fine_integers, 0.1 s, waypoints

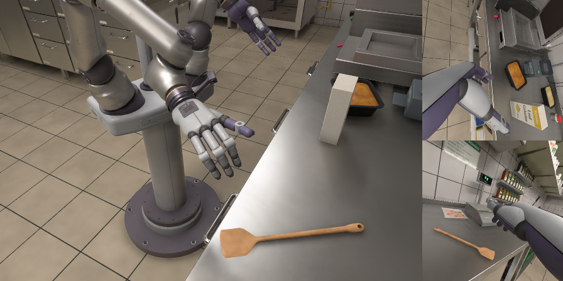R 671 -207 135, 60 12 -79, 75 -42 51, 0, tips 71 105 88, 27 98 126, 5 103 133, -16 97 127. L 385 217 203, 91 -11 -39, 18 -74 64, 106, tips 17 12 136, 28 -115 137, 6 -116 138, -18 -116 134. Camera 997 -509 549, -61 48 -63, 63 77 -2
67104,-20693,13517,22959,15263,8796,0,7093,10519,8760,2712,9799,12626,550,10273,13305,-1602,9652,12713,38491,21672,20260,21626,7317,13664,10560,1655,1208,13575,2840,-11489,13726,550,-11557,13784,-1765,-11606,13377

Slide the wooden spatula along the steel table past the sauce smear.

73969,-17525,7857,21134,17139,6677,0,7078,10543,8743,2711,9780,12625,550,10279,13283,-1569,9636,12711,38483,21678,20259,21622,7313,13658,10560,1655,1208,13575,2840,-11489,13726,550,-11557,13784,-1765,-11606,13377
